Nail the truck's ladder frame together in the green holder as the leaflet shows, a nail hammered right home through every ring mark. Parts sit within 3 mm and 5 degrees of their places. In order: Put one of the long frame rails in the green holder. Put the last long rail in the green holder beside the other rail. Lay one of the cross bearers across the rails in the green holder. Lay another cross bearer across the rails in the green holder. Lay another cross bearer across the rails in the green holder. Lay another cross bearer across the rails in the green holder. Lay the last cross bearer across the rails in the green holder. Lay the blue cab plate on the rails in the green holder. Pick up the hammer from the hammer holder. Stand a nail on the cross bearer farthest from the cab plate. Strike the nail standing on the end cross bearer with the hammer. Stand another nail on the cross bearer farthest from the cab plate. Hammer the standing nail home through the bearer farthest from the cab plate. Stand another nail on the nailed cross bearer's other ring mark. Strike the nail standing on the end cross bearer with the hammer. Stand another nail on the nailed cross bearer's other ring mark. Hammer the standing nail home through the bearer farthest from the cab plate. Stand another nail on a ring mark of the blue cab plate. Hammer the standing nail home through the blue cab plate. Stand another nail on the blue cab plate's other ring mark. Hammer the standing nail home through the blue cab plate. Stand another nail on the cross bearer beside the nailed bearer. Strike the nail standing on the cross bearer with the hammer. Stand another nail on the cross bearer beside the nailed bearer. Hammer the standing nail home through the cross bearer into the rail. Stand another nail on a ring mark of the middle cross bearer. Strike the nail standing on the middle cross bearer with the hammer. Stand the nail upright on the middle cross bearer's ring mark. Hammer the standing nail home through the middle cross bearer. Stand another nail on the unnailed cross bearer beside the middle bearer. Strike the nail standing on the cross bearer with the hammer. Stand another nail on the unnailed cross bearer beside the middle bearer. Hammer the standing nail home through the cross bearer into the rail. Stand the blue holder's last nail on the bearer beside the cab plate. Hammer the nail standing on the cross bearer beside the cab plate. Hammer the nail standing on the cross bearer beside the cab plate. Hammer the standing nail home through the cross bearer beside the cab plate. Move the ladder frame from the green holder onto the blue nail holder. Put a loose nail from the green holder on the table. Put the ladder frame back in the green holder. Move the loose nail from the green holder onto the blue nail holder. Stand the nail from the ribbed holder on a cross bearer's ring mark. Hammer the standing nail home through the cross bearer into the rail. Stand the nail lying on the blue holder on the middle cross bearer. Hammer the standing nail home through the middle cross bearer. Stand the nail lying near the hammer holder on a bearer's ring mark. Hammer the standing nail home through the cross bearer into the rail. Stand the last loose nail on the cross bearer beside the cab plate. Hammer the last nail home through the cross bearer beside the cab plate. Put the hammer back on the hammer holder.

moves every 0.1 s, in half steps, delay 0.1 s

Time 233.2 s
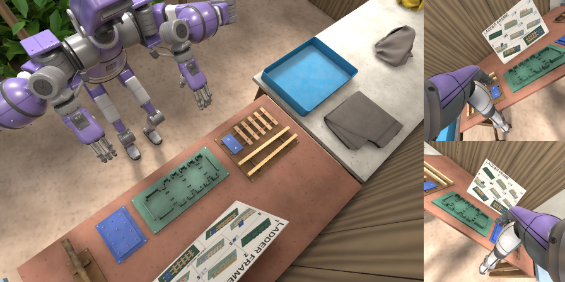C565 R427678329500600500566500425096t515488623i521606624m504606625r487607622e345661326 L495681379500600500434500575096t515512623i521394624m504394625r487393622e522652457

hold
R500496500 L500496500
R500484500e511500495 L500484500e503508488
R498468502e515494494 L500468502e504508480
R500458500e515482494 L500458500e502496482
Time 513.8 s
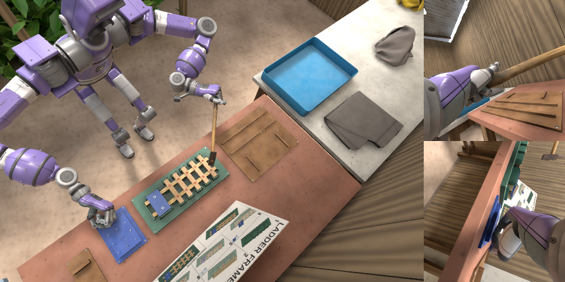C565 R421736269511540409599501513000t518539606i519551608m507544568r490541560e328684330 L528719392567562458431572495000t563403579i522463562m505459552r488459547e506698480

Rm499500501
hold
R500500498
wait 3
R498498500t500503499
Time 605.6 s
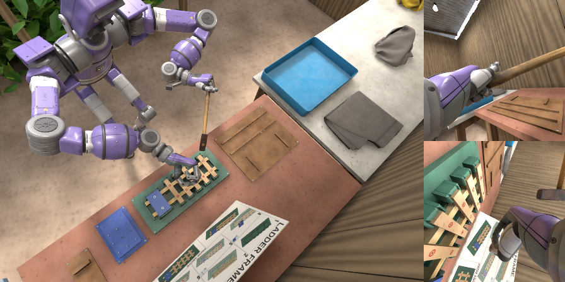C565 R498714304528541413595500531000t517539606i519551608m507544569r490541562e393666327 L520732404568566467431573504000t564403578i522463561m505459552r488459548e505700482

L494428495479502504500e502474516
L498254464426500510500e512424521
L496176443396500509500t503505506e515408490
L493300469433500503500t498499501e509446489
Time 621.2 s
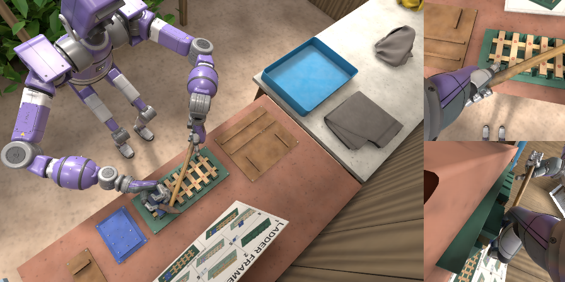C565 R471728290559515420581496559006t517532606i518562608m507543574r490540566e351703325 L488731354433574489426437524000t564404578i522462562m505459552r488459547e501692441

R491438489
R494454449
R493478433
R496498445
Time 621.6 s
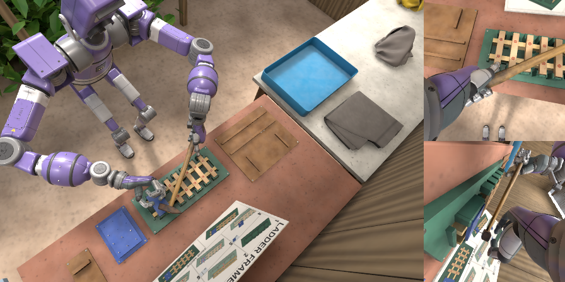C565 R469717285558515420581496559006t517532606i518562608m507544574r490540566e350696324 L488731354434574489426437524000t564404578i522462562m505459552r488459547e501691441

R498508468
hold
hold
R500500500
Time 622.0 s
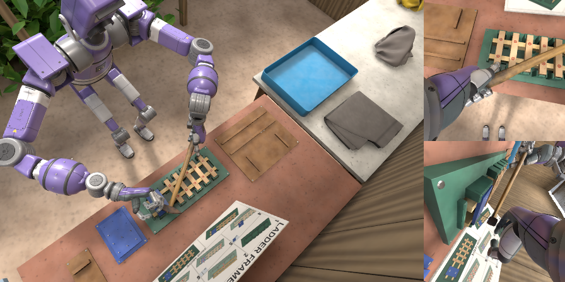C565 R468717279559515420581496559006t517532606i518562608m507544574r490540566e351698324 L488731354434574489426437524000t564404578i522462562m505459552r488459547e501692441

hold
R500504500
R500508500
R500510500
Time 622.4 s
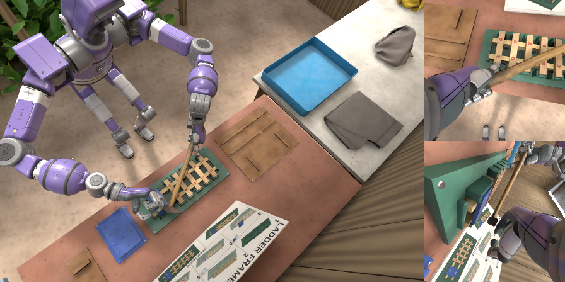C565 R468718279559515420581496559006t517532606i518562608m507544574r490540566e351699324 L488731354434574489426437524000t564404578i522462562m505459552r488459547e501692441

R500508500
R500508500
R500512498
R500514498
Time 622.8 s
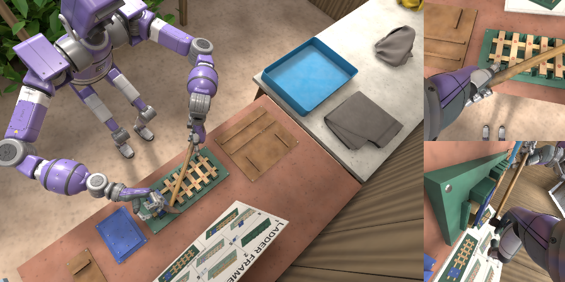C565 R468719279559515420581496559006t517532606i518563608m507544574r490540566e351700324 L488731354434574489426437524000t564404578i522462562m505459552r488459547e501691441

R498514498i500500499
R498516498
Ri500499499
R500514500500500502500
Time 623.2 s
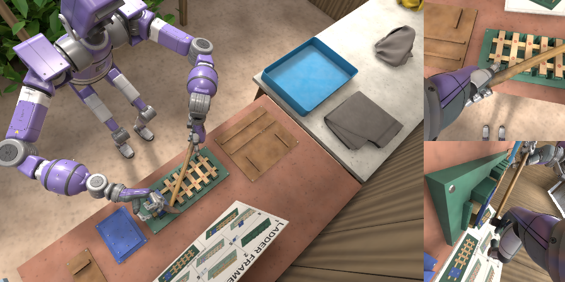C565 R468719278559514420581495559007t517532606i518564608m507544574r490540566e351701325 L488731354434574489426437524000t564404578i522462562m505459552r488459547e501691440

Ri500498499
Ri500497499
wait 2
R500518498
R500522498i500497500
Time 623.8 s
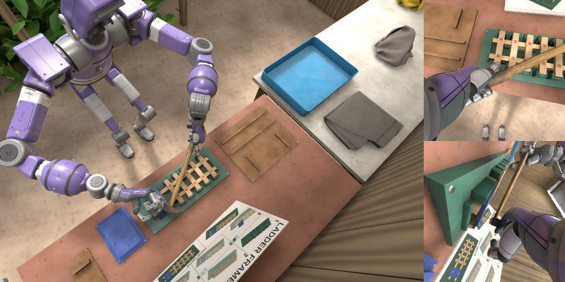C565 R468719278559515420581494559007t517531606i518564608m507544574r490540566e351702325 L488731354434574489426437524000t564404578i522462562m505459552r488459547e501691440

R500526498
R500528498
Ri501496499
Ri501495499
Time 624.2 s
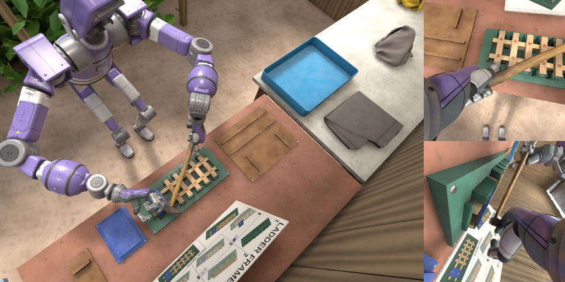C565 R468720278559514420581493559007t517532606i517564609m507544574r490540566e351703325 L488730354433574490426437524000t564403578i522462562m505459552r488459547e501691440

hold
Ri501495498
Ri501495498
hold
Ri501495498
R498530498
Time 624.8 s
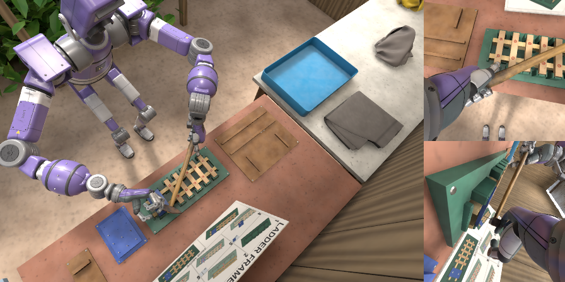C565 R468720278559514421581493559007t517532606i518564608m507544574r490540566e351703325 L488730354433574490426437524000t564403578i522462562m505459552r488459547e501691440

R498534498i501494498
R498536496
R498538496
R498540496
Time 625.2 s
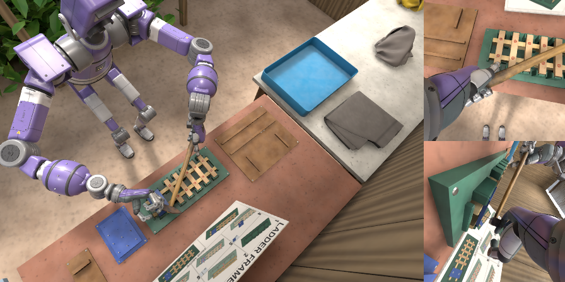C565 R468720278559514421581492559007t517532606i518563608m507544574r490540566e351704325 L488731354434574490426437524000t564403578i522462562m505459552r488459547e501691440

R498538496
R498540496
R498540496
hold
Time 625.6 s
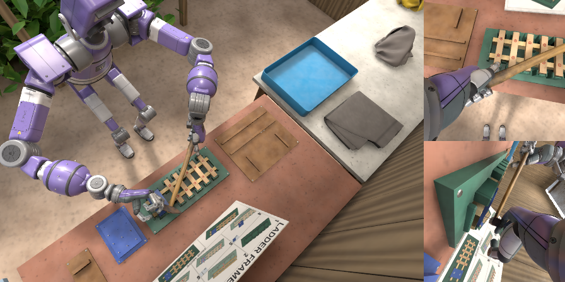C565 R468721278559514421580492559007t517532606i518563608m507544574r490540566e351705326 L488730355434574490426437524000t564403578i522462562m506459552r488459547e501691440

Ri501494497
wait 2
R500544496i501493498
R499546494
R499550494
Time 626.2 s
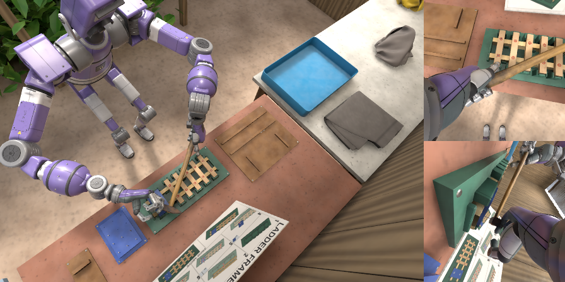C565 R468721278559514421580491559007t517532606i518564608m507544574r490540566e351706326 L488730355434574490426437524000t564403578i522462562m506459552r488459547e501691440

R499552494
R499554494i502492497
R499556494
R499556494i502491497
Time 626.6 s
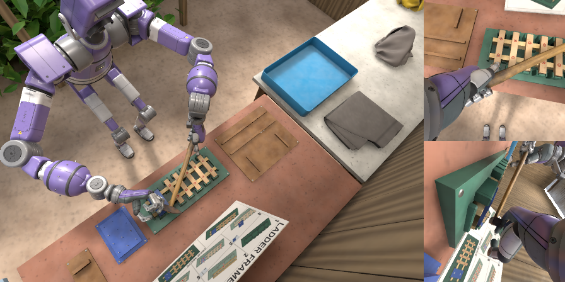C565 R468721278560514421580490559007t517532606i517565608m507544574r490540566e351707326 L488730355434574490426437524000t564403578i522462562m506459552r488459547e501691440

R499558494
Ri502490496
hold
Ri502489496
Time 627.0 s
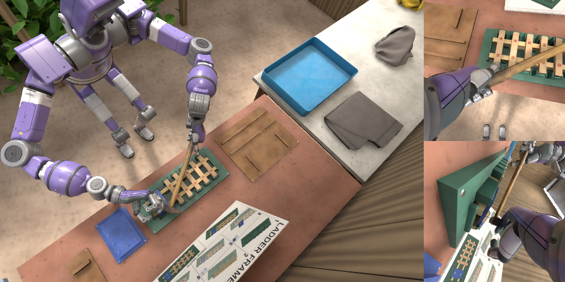C565 R468721278560514421580490559008t517531606i517565608m507544574r490540566e352708326 L488730355434574490426437524000t564403578i522462562m506459552r488459547e501691440

hold
hold
R508506501i502488496
R513454507
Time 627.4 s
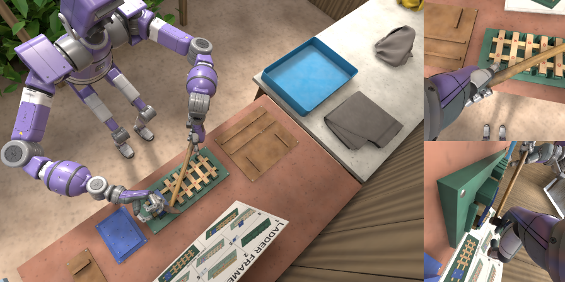C565 R469720278559515421580491559005t517531606i518561607m507544574r490540566e352704325 L488730354434574490426437523000t564403578i522462562m506459552r488459547e501691440

R515410508493500507500
R513382511i500503501e504394484
R511376513i499508503e503398492
R509412509i498508503e502424498
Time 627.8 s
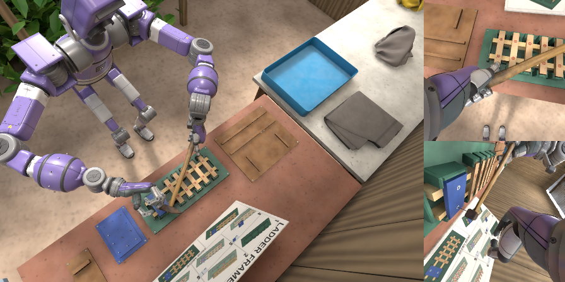C565 R472698281559515421581495559004t517532606i519557606m507544574r490540566e353683322 L488731354434574490426437524000t564404578i522462562m505459552r488459547e501692440

R506460503i499503502e502466500
R495502489504504502500t500505500i500496501e502488500
R483526474507512507500e500494500
R473540457513518509500i500495500e500492500
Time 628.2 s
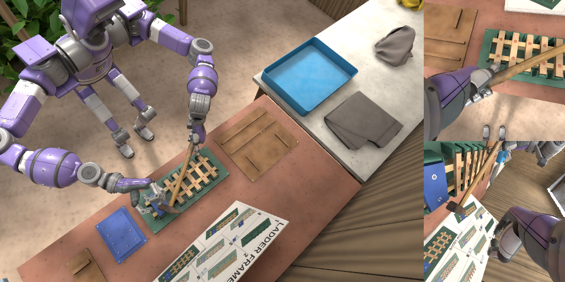C565 R471696278555518419583496555001t517535607i518558608m507544574r490540566e353677322 L488731354434574490426437524000t564403578i522462562m505459552r488459547e501691440

R466558444519524512500i501495500e502490500
R465558438519526514500t500501500i501495500e510482499
R464560440519526514500t500502500e516480498
R469550450517522512500t500503500i500497499e514484500
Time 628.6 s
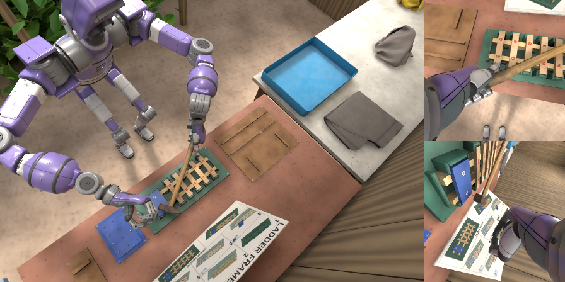C565 R462709265537534414592498539000t517537607i519552608m507544574r490540566e355674322 L488731354434574490426437524000t564403578i522462562m505459552r488459547e501692440

R476536463511516509500t500504500e514490498
R486522478508510505500t500505500e508492499
R495510491t500501499 L500500500500500498500
Rt501502498i501497498m500500498r500500499
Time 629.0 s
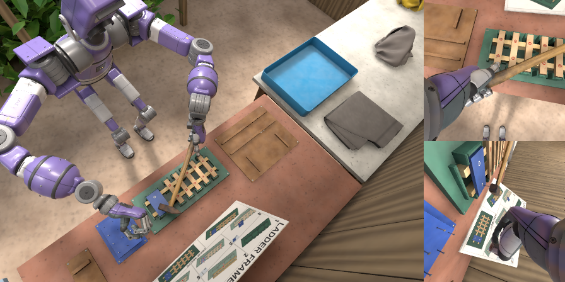C565 R459714260529541413595499531000t517540607i519552608m507544574r490540566e357673321 L488731354434574490426437524000t564403578i522462562m505459552r488459547e501691440

Rm500500497r500500497 L500500500
R500500500m500500497
Rm500500497r500500497 L500490500
Rm500500497r500501498 L500470500
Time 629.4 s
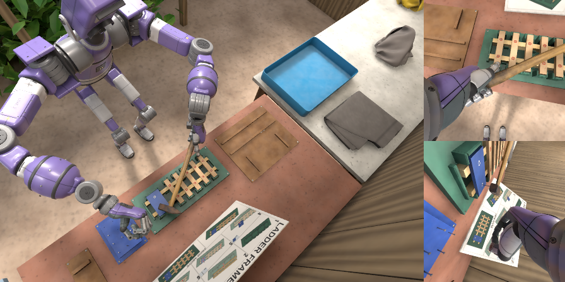C565 R459714260529541413595499531000t518540606i520551607m507544571r490540563e357673321 L488730354434575490426437524000t564403578i522462562m505459552r488459547e501691440

Rr500501498 L500452500
L500444500
L502446498492500495500
L504458496487498489500
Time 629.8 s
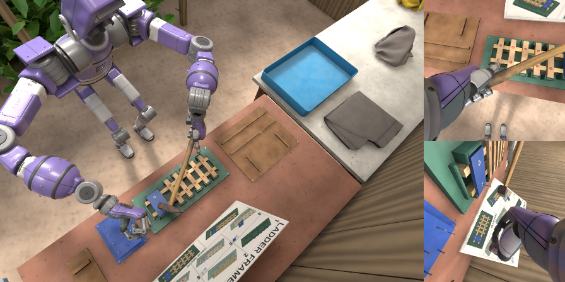C565 R459714260529541413595499531000t518540606i520551607m507544569r490541561e357673321 L489720354435576490425439524000t563403578i522462563m505459552r488459547e501686439

Ri500498499 L502464500483494476500
Rt500501499 L496470504480490462500e512472523
L488470503481490452500
L485472504483490450500
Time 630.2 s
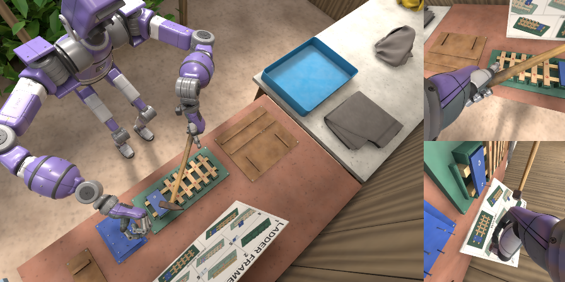C565 R459714260529541413595499531000t517539606i519551607m507544569r490541561e357673321 L489713354458588479410463524000t563403579i522462563m505459552r488459547e503680442

L486474502483488452500
L488474503483488450500
L488474503483490450500
L485476504483490452500
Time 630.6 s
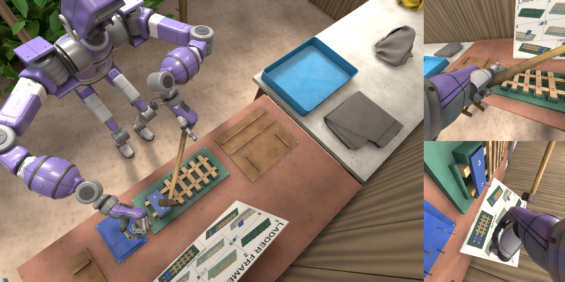C565 R459714260529541413595499531000t517539606i519551607m507544569r490541561e357673321 L487708354496595468402502518000t564404579i522462563m505459552r488459547e501674439

L485478504483488452500e481472470
L486478502483488452500e474452465
L486480502485488450500e464438460
L488480503485488450500e459446455
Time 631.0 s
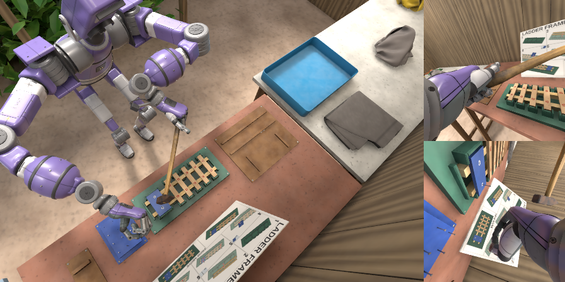C565 R459714260529541413595499531000t517539606i519551607m507544569r490541561e357673321 L486703355533586461408538508000t564404579i522462562m505459552r488459547e496665432

L488480503485490452500e455454455
L488482501485490456500e441438453
L490484501486490462500e429430454
L494486501489492473500e435438467
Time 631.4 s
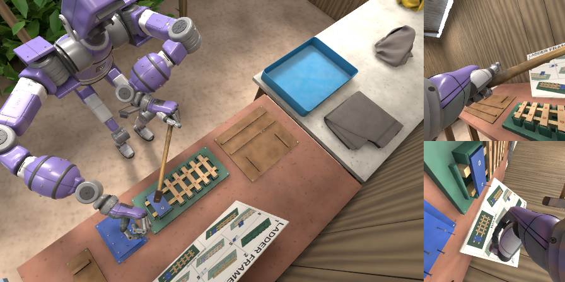C565 R459714260529541413595499531000t517539606i519551607m507544569r490541561e357673321 L484699355561567458426567498000t564404579i522462562m505459552r488459547e483652422

L498406486461494488500e456432501
L496280461417498503500e480422540
L496358479445500504500e499458532
L502604522532500500500e503534476
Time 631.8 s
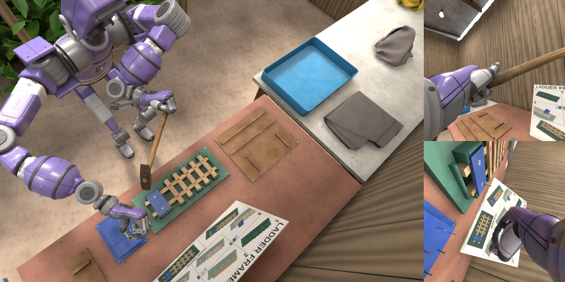C565 R459714260529540413595499531000t517539606i519551607m507544569r490541561e357673321 L484670350566546440429565472000t563402577i522462562m505459552r488459548e477638425

L507790543599500495500e504608428
L508830551616500491500e503660416
L500678534563500495500
L495412491467500504500e501450524
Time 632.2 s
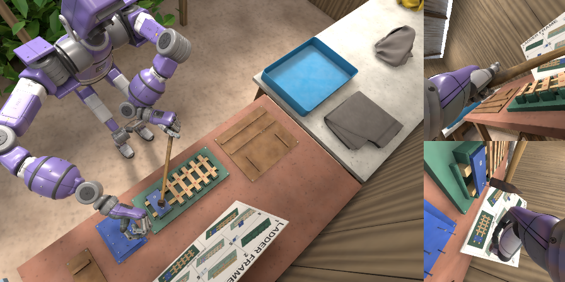C565 R459715260529541413595500531000t517539606i519551607m507544569r490541561e357673321 L485725360569569477433572517000t563402576i522462562m505459552r488459548e478662412

L495338471433500509500e496408538
L494464479451500505500t498499501e486482496
L498584496t501502502e486550464
L500558496t501501502e494534479
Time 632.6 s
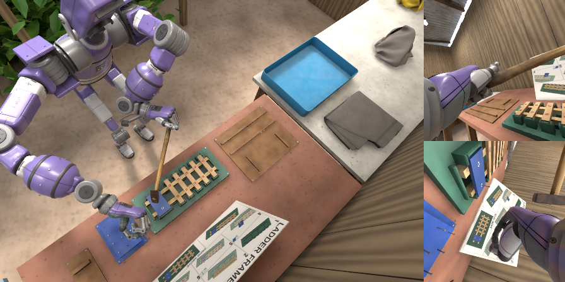C565 R459714260529541413595499531000t517539606i519551607m507544569r490541561e357673321 L484714355567561458431572495000t564403579i522463561m505459552r488459548e476656413

Lt501501501e500510496
hold
hold
R499504508500492502500
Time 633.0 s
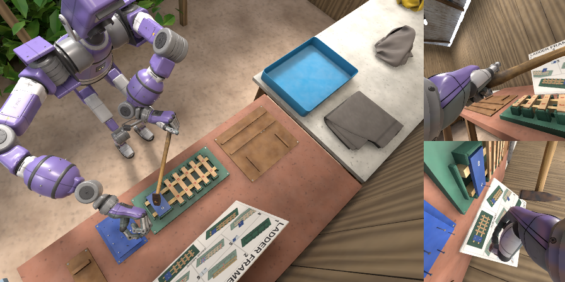C565 R459714260529541413595499531000t517539606i519551607m507544569r490541561e357673321 L484716355567561458431572495000t565404579i522463562m505459552r488459548e475657412

R496504520502482502500
R493504527502474500500
R495506532502468500500
R494508534502464502500
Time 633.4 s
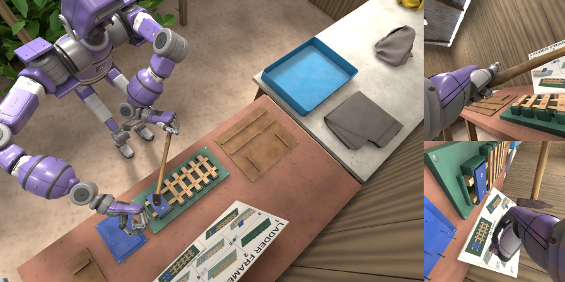C565 R458715265544542420588500548000t517539606i519551607m507544569r490541561e354669322 L484716355567561458431572495000t565404579i522463562m505459552r488459548e475657412

R494504534502464502500
R494506534502466502500
R494506534502466502500e498500500
R496506534502464502500e498510498
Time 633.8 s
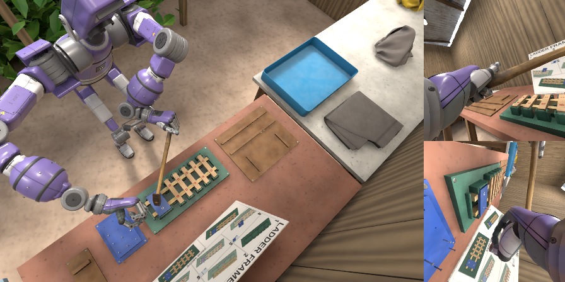C565 R458716273562543435572501569000t517539606i519551607m507544569r490541561e353666323 L484716355567561458431572495000t565404579i522463562m505459552r488459548e475657412

R494508534502464502500e500512498
R494508534502464502500e504514496
R494506534502464502500e509516495
R497506532502464502500e515514496 L500498500
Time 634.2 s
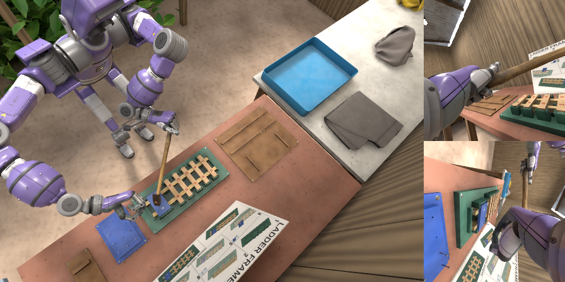C565 R457718282577544454551501586000t517539606i519551607m507544569r490541561e354669322 L484715355567561458431572495000t565404579i522463562m505459552r488459548e475657412

R497508532502464502500e517520494
R499506532502466500500e519518494
R502508534502466502500e525520495 Le500500500
R514516538502466502500e539522494
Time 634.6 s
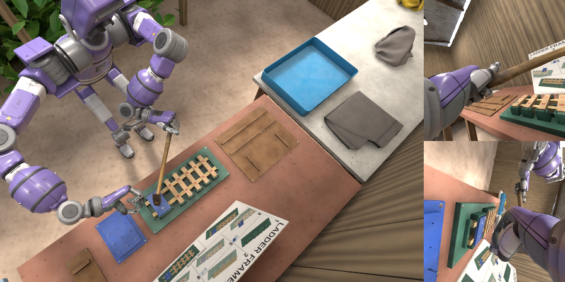C565 R457720290586546476527500596000t517539606i519551607m507544569r490541561e358673321 L484716355567561458431572495000t565404579i522463562m505459552r488459548e475657412

R526524537502470502500e551522494
R541530531500480500500e555520496
R546534523
R531532513
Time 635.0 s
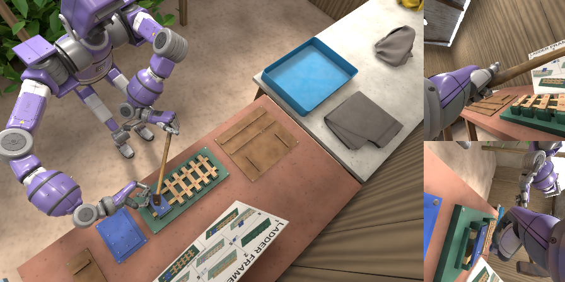C565 R465726297588547490511500599000t517539606i519551607m507544569r490541561e368677321 L484716355567561458431572495000t565404579i522463562m505459552r488459548e475657412

R515528506
R504522500
R500516500
R500510500
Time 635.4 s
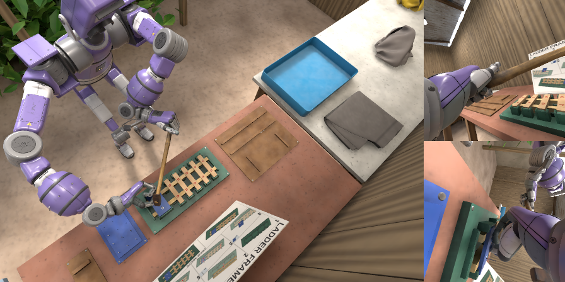C565 R467730298588546490512500599000t517539606i519551607m507544569r490541561e370680321 L484716355567561458431572495000t565404579i522463562m505459552r488459548e475657412

R500512500
hold
R498512500t500502499m500500499
Rr500500499
Rt500503499i500498500
L500476496488500503500
L501362474447500506500e500434534
